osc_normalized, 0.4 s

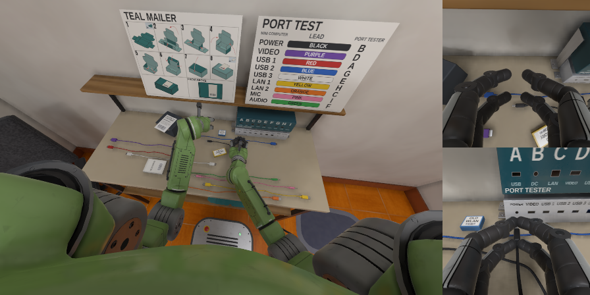R 567 -27 57, 94 0 -34, 1 -100 0, 0, tips 18 -4 146, 18 7 146, -18 9 147, -18 -7 147. L 584 157 172, 74 -1 -67, -2 -100 0, 13, tips 18 15 146, 18 -14 147, -18 -14 147, -18 14 147. Base. Camera 100 9 736, 52 7 -85, 13 -99 0

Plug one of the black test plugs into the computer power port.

[0.144, -0.004, -0.005, 0.000, 0.000, 0.000, 1.00, 0.000, 0.000, 0.000, 0.000, 0.000, 0.000, 0.000, 0.000, 0.000, 0.000, 0.000, 0.000, 0.000, 0.000, 0.000, 0.000, 0.000, 0.000, 0.80, 0.000, 0.000, 0.000, 0.000, 0.000, 0.000, 0.000, 0.000, 0.000, 0.000, 0.000, 0.000, 0.000, 0.000, 0.000]
